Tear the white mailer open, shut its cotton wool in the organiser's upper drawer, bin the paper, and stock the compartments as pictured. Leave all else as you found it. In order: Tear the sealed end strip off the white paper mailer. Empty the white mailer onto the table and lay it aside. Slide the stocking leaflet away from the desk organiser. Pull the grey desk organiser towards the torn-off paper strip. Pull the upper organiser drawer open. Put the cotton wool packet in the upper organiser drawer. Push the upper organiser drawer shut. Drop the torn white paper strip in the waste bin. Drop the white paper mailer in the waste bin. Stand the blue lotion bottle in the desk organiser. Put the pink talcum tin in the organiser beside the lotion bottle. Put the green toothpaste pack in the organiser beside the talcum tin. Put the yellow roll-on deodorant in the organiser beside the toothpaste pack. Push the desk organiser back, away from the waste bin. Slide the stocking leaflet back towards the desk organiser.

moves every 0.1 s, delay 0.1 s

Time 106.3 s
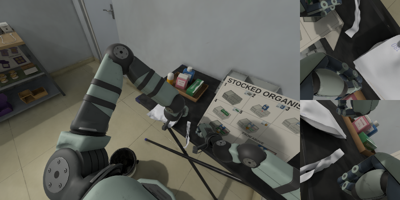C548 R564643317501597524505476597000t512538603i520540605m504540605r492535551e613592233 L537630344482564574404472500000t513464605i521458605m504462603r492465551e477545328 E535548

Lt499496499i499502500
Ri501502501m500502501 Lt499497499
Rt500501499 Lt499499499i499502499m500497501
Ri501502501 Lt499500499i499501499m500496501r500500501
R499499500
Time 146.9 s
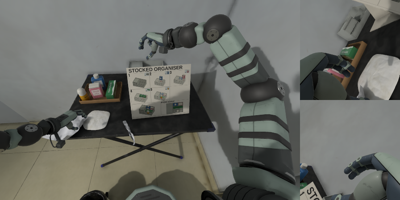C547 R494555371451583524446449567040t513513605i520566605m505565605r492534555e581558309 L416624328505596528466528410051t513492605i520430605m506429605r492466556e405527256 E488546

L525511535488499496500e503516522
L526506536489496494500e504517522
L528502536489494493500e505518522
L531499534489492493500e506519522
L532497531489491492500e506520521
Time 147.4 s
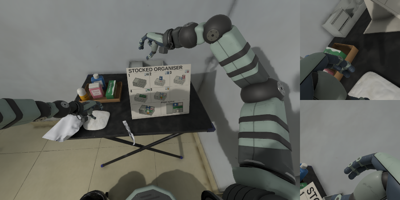C547 R494555371451583524446449567040t513513605i520566605m505565605r492534555e581558309 L430629346515599506473510404051t513492605i520430605m506429605r492466556e407535268 E488546

L533495526489491490500e505522520
L532493522489490489500e504522518
L530492518488490488500e505522517
L528491513487489487500e505522515
L526490510487488487500e505521513
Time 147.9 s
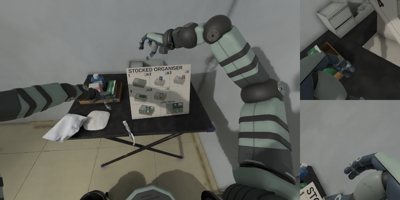C547 R494555371451583524446449567040t513513605i520566605m505565605r492534555e581558309 L448626359535593488491491401051t513492605i520430605m506429605r492466556e409546277 E488546

L523489507487488487500e505520512
L519489504487489486500e505518510
L516490502488489486500e505517509
L513491501488490487500e504515507
L510492499489491489500e505512507
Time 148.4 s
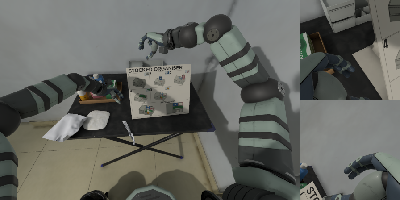C547 R494555371451583524446449567040t513513605i520566605m505565605r492534555e581558309 L460620362561576478507466406051t513492605i520430605m506429605r492466556e411555282 E488546

L508493498491493491500e504512506
L506494498493495492500
L503496499495496494500
L502497499496497497500
L501498498
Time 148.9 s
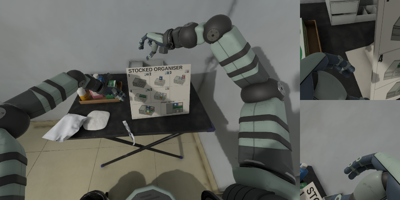C547 R494555371450583524446449567040t513513605i520566605m505565605r492534555e581558309 L464617362574562475511451413051t513492605i520430605m506429605r492466556e412560284 E488546

L500499498500500499500
hold
hold
hold
L509502499t500499500i500502500m500501500
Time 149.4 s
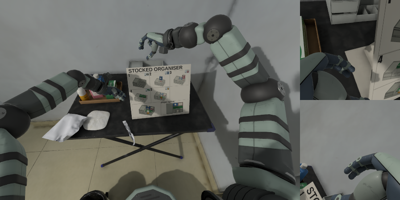C547 R494555371451583524446449567040t513513605i520566605m505565605r492534555e581558309 L464617362575561474511450414051t513492605i520430605m506429605r492466556e412561284 E488546

L518504500t500495500i500505500m500504500
L522505500500501501500i500505500m500505500
L521505500t500495500i500505500m500505500
L520505499t500496500i500505500m500505500
L517504499t500496500i500505500m500505500
